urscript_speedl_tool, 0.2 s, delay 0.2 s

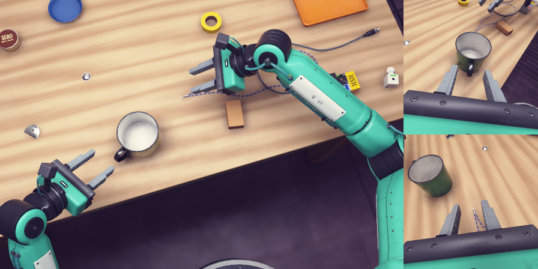R -12 939 392, -78 62 -6, -8 0 100, 38. L -225 917 186, 53 55 64, 77 1 -64, 47. Camera 1892, 0 96 27, 100 0 0

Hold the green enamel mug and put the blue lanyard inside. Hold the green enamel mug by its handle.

speedl(in_tool([-0.012, -0.001, 0.011, 0.01, -0.04, -0.01]), a=5) # right
rq_move(174) # right
speedl(in_tool([-0.001, 0.002, 0.003, -0.05, -0.01, 0.00]), a=5) # left
rq_move(146) # left
